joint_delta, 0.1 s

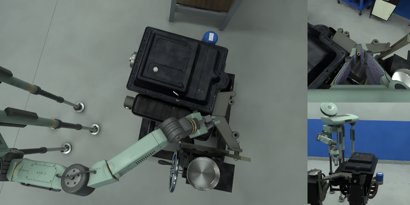R joints -43 109 -107 48 -86 44 21, 558 797 1010, 27 72 -64, 96 -27 10, 10. Torso joints 617. Camera 476 552 1885, -14 9 -99, 56 83 0

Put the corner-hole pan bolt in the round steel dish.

R553516491538489498547498
